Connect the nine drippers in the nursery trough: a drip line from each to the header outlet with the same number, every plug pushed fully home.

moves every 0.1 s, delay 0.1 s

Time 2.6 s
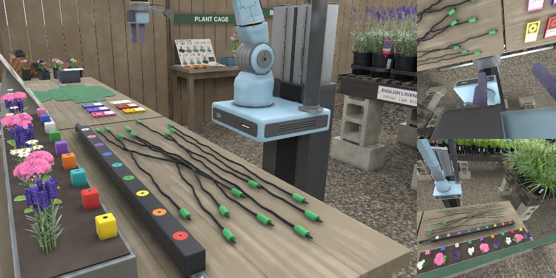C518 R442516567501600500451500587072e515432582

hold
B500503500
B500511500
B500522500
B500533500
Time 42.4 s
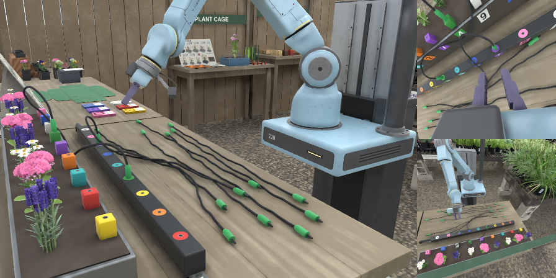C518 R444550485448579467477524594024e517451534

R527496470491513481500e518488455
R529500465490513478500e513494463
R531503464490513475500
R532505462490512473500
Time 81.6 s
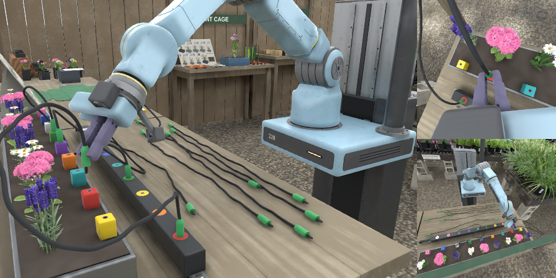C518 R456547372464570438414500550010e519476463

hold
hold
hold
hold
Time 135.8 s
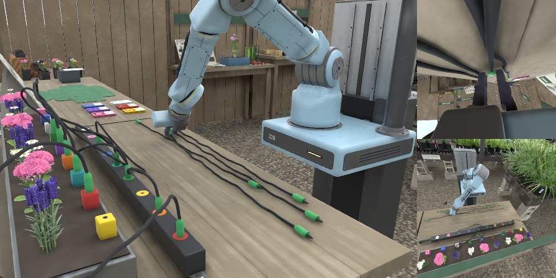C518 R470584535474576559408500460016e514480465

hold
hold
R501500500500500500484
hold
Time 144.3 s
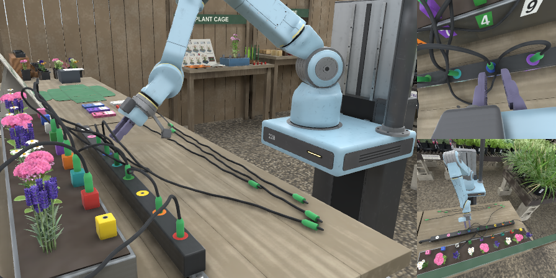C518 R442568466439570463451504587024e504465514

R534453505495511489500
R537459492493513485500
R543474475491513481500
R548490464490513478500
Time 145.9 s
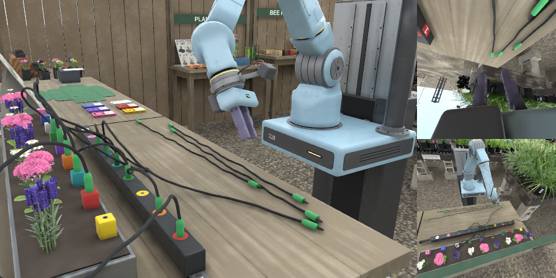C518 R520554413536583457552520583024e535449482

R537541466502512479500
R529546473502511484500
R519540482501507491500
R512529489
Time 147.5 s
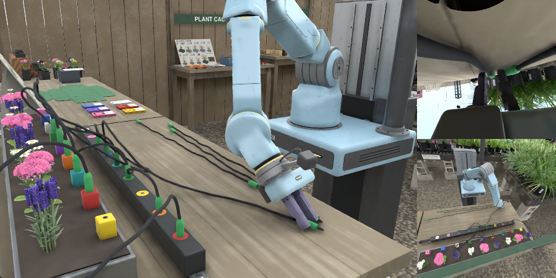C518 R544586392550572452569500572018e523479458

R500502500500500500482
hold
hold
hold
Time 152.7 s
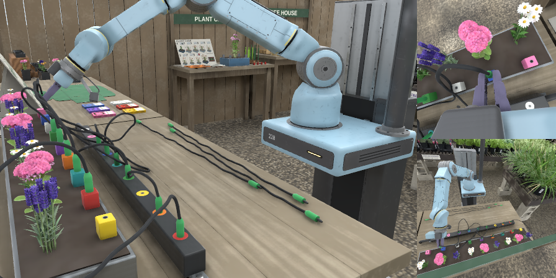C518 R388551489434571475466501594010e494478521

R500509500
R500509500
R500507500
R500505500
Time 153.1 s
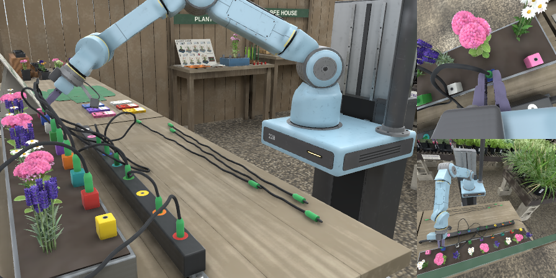C518 R388554489434571475466501594010e492480521

R500506500
hold
hold
hold
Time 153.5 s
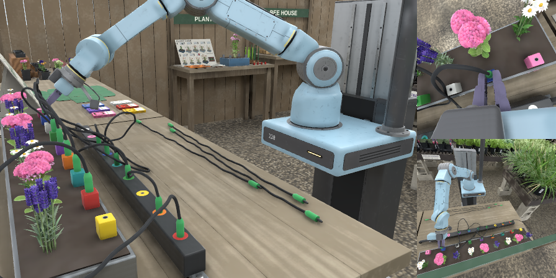C518 R388555489433570475466501594010e492481521

R501508500501500498500
R501513500501500497500
R502518501501500496500
R502524501501500495500
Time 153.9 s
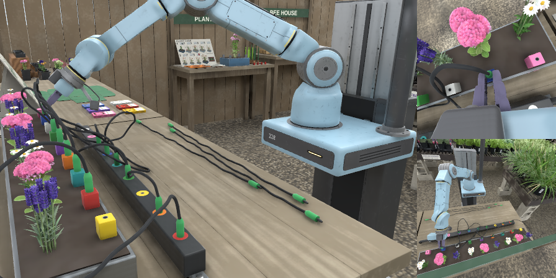C518 R388556489434571476466500594010e492481520

R502524501501500494500
R502523501
hold
hold
R502517501500501495500
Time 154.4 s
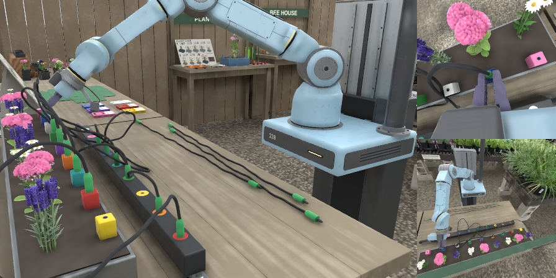C518 R388557489434571476466500594010e491482520

R501510501500501497500
R501504500500501498500
R501498500499500499500
hold
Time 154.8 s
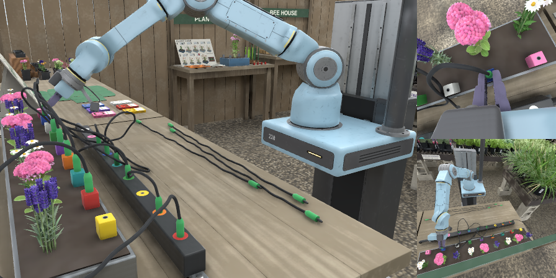C518 R388557489434571476466500594010e492481520

R500497501
hold
hold
R500498500500500501514
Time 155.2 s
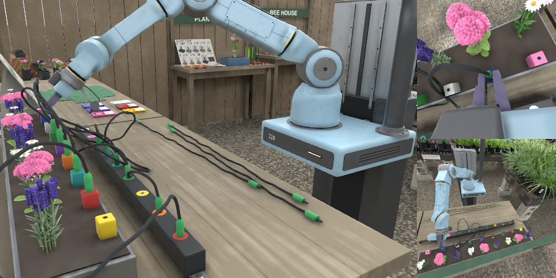C518 R388557489435571475466501594010e492482521

hold
R501499499
R504500499
R512490502
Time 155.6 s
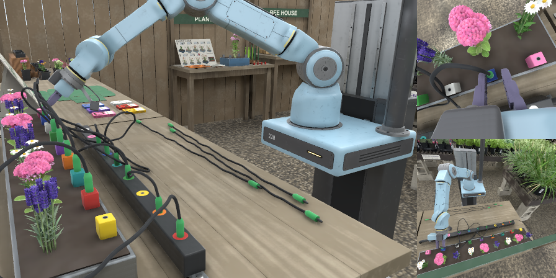C518 R389556489434571475466501594024e492481521

R521477507501499500500
R529464510504493499500
R533459512509487498500
R532467521514482497500
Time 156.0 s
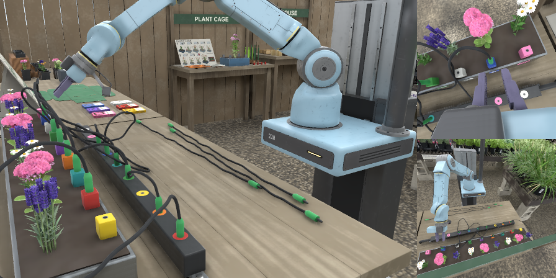C518 R398545492436572474460497591024e498470525

R530480529519479497500
R526495535521479496500
R524504537523481495500
R521511538525483494500
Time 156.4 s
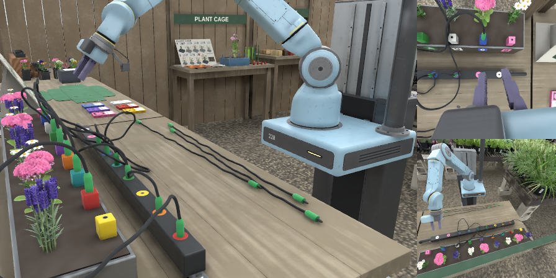C518 R411538505447582478434476572024e508460535

R520512539527484494500
R520512537527485493500
R520512537528486492500
R520512537528486490500
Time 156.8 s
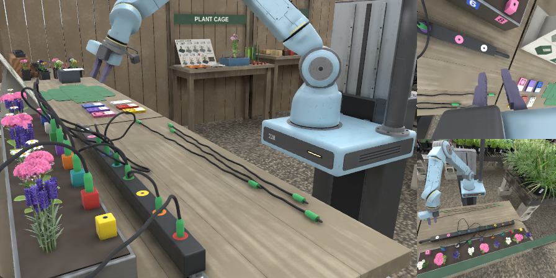C518 R420543522458591502417461540024e512456535

R519511537528487490500
R519513537527486490500
R519514536527485489500
R518517537526485488500
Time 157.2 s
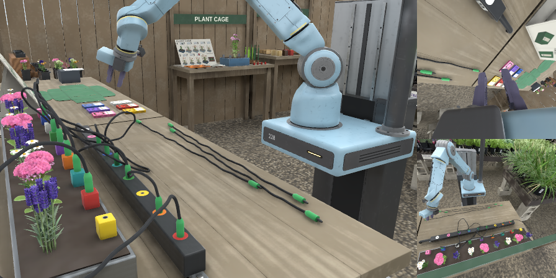C518 R428548538468589532407465505024e512455529

R517521535524483488500
R517526533522482489500
R516532532521480490500e487513489
R514538529517480492500
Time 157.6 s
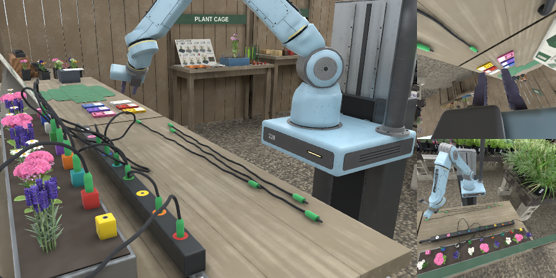C518 R436557554471579554406485470024e509458523

R513542527513482493500
R511538520508488496500e481524486
R508530514503496499500
R505519508
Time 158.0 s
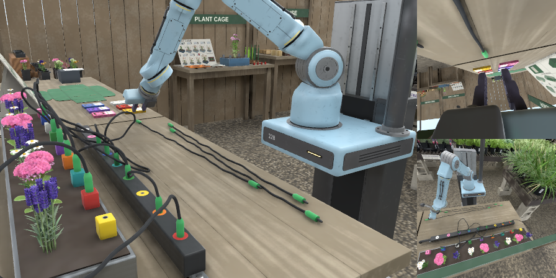C518 R441574564464572559414500449024e501467518

R501507503500500500500
R500500500
R500499500
hold
hold
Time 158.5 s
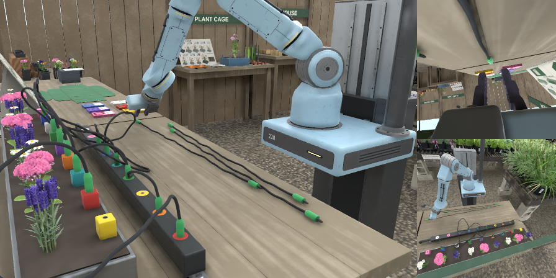C518 R442577565464572559414500449024e499470518

hold
R499499500
hold
hold
R496505507500499500500
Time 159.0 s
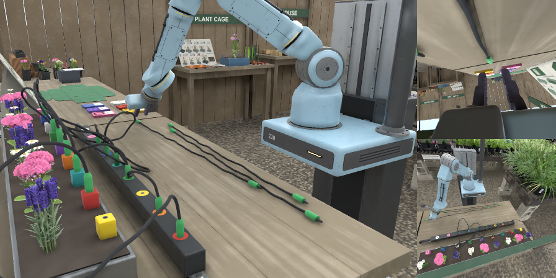C518 R442577565464572559414500449024e499470518

R493510514500497500500
R491516518500497500500
R491519517500497500500
R493518511
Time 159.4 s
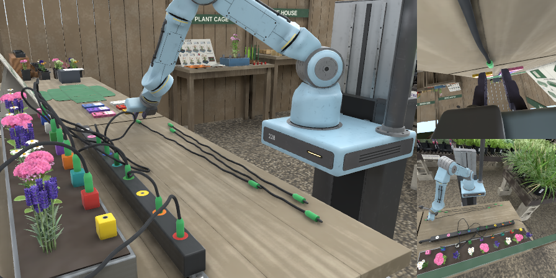C518 R438582571462572558416500446024e496474521

R498512505
R500505501
hold
hold
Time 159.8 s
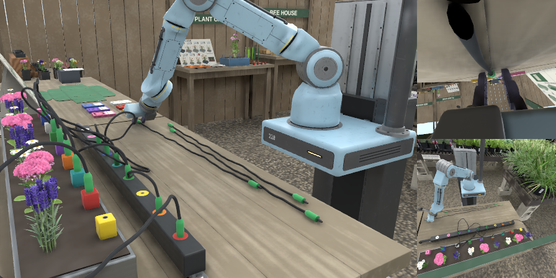C518 R437586573461572558417500445024e493478524

R500502500500500500476
hold
hold
hold
hold
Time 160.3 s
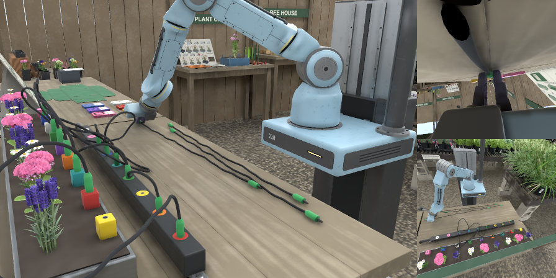C518 R437586573461572558417500445011e493478524

hold
hold
hold
R500493500
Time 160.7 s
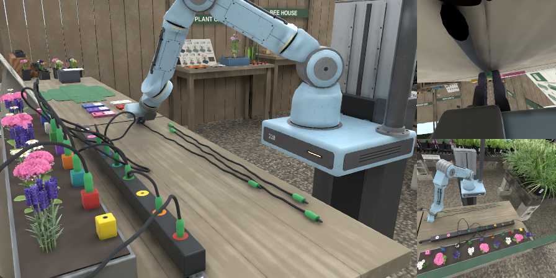C518 R437586573461572558417500445010e493478524

R499483499499501500500
R498471496496506502500e514478505
R497464494492511504500e520471519
R497461494488515505500e524470526
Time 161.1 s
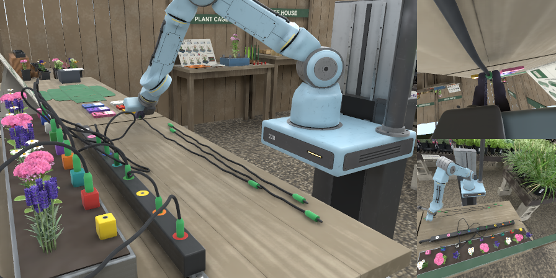C518 R437579572463573557415497448010e497473525

R497462492484518507500e525473527
R495466489480518509500
R494469486477517510500
R491473483476516510500
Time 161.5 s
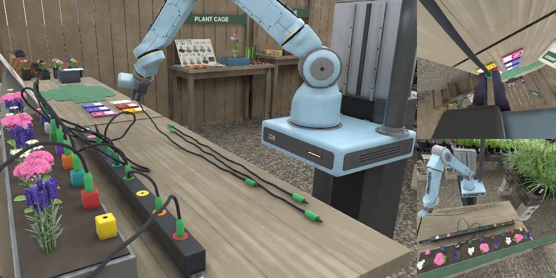C518 R435563569468582548406479473010e507461536

R489477479475515509500
R487482475474513509500
R485486473472512509500
R484490471471512508500
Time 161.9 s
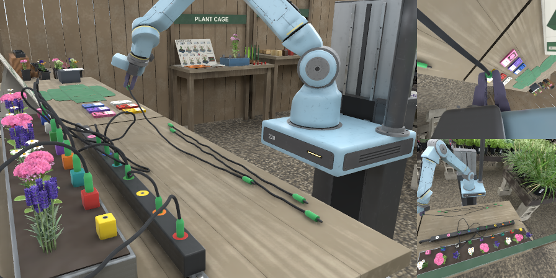C518 R431553559464590523408461506010e514456547

R484494471471512506500
R483496469471512505500
R483498469472513505500
R482500468472515504500
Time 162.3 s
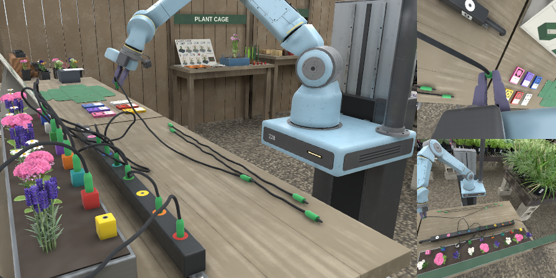C518 R424549546456589491416463540010e516460559

R482502468473516503500
R481506469474517502500
R480509469476518502500
R478517468480518501500
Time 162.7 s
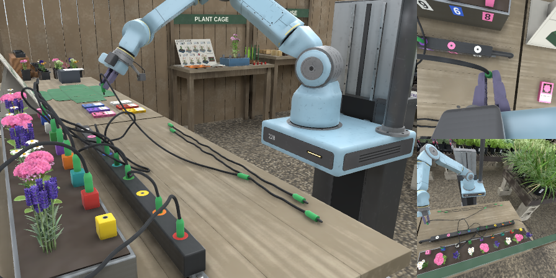C518 R416550533447579469431482570010e512468566

R477528470485516501500
R480533477490511501500
R487531488
R493521495
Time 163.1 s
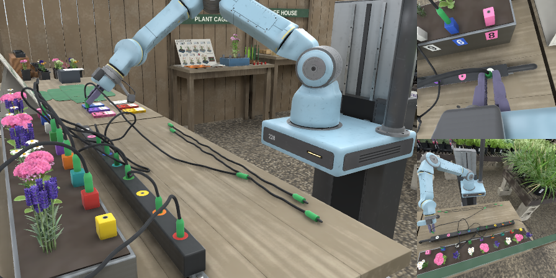C518 R406560520438570464449500586010e502478561

hold
hold
R501499500
hold
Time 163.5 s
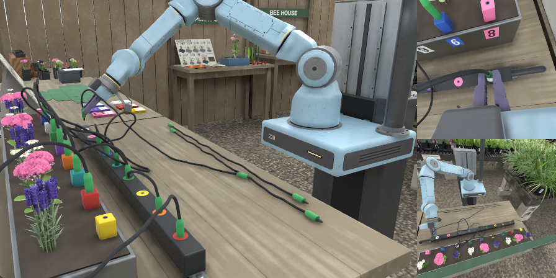C518 R405566519438570464450500587010e499482560

hold
R500500500
hold
hold
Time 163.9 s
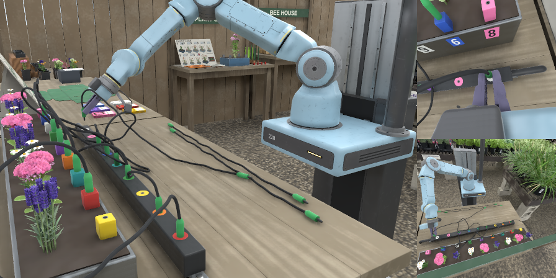C518 R405566519438570464450500587010e499482560

hold
hold
hold
hold
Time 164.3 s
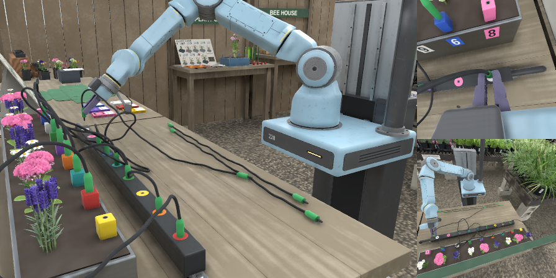C518 R405566519438570464450500587010e499482560

hold
hold
R500506499
R500512499500501499500
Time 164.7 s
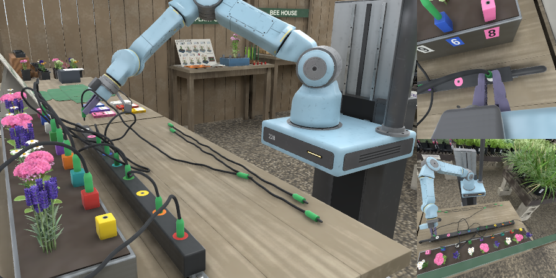C518 R405566519438570464450500587010e499482560

R500514499
R500512499
R500512500
R500511500
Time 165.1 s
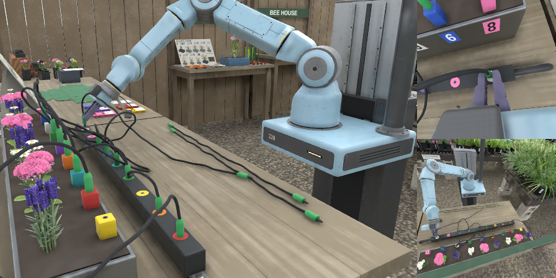C518 R405571518438570465451500587010e497485560

R500512500500500499500
R501515500
R501517500501500498500
R501520501501500496500
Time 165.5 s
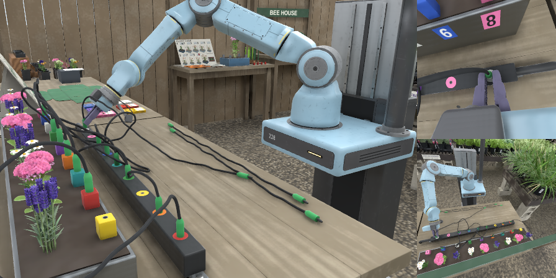C518 R405574518438570465451500587010e496487560

R501521501501500495500
R501519501
R501519501501500495500
hold
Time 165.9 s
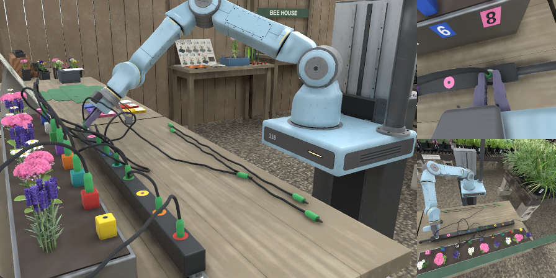C518 R405576518438570465450500587010e495488560

R501514501501500496500
R500508500500500498500
R500503500
R500499500499500499500
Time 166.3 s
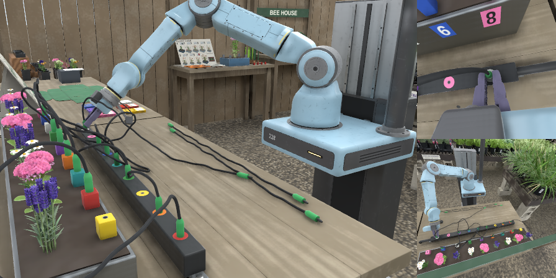C518 R405576518438570465450500587010e496488560

R500498500
R500498500500500500500
hold
hold
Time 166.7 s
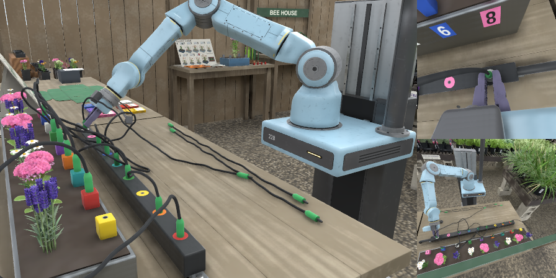C518 R405575518439570464450501587010e496488560

R500500500
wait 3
R500500500500500500514
R500499500
hold
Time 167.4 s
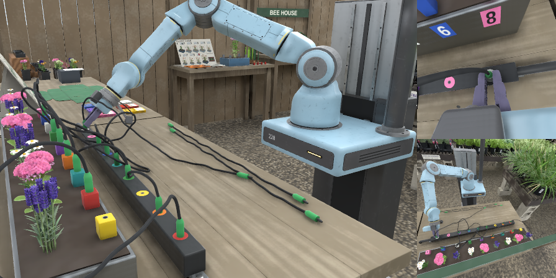C518 R405575518439571464450501587013e496488560

hold
hold
R501499500
R505495501
R513486506
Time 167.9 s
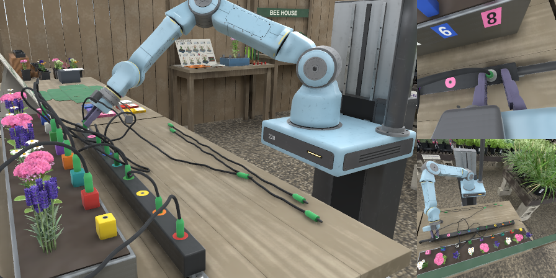C518 R405575518439570464450501587024e496488560

R521474511501501499500
R527460516503504495500
R532453512505508490500
R535455502506511485500
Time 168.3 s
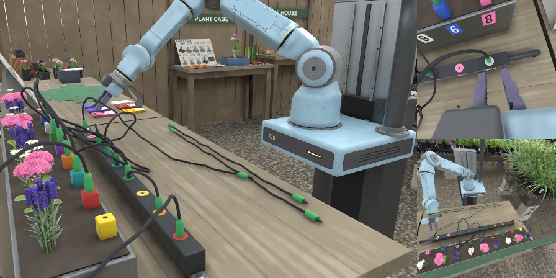C518 R415561524441574469454500589024e504475561

R539464489506513482500e529448441
R544478475506514481500e525461440
R549493467506515479500e519474444
R551501462506516477500e514483448
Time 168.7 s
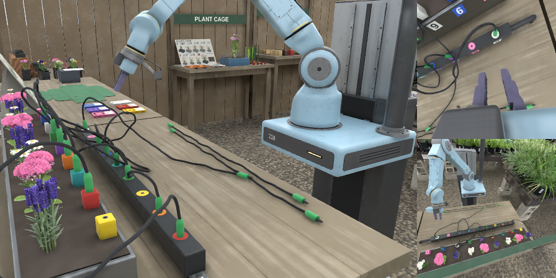C518 R433548517458590487473502596024e517452538

R551504460505517476500
R552505458503518475500
R551505459501517475500
R552504458499517475500
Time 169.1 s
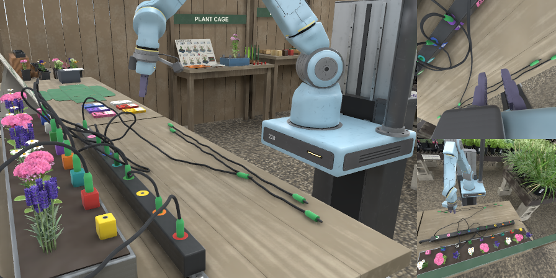C518 R455549500490599499500501600024e522447519

R551504458498517476500
R552504455496517475500
R553504454494517475500
R553507454492517476500
